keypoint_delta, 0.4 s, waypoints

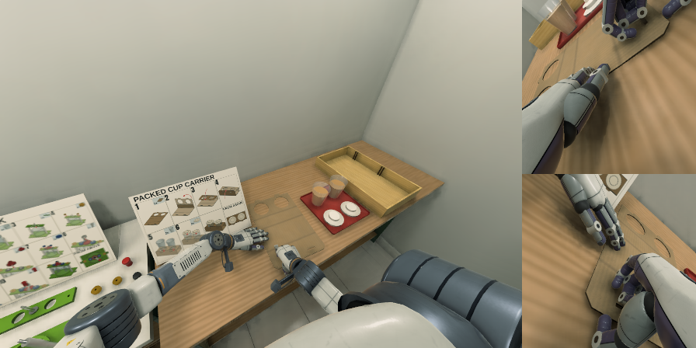R 84 747 311, -5 99 13, -36 -14 92, 24, tips 16 20 106, 16 74 107, 6 44 75, -10 40 66, -22 39 60. L -58 775 376, 12 99 9, -86 15 -49, 31, tips 55 -104 75, 27 -143 96, 3 -156 99, -17 -145 97, -40 -124 85. Base. Camera 1606, 0 65 76, 100 0 0

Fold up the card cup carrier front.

R497505514502501495498501503t501500500i500500500m500500500r500500500l500500500 L512527497484496487461510469t501500501i506513512m515531524r496507507l500500500 B500500500
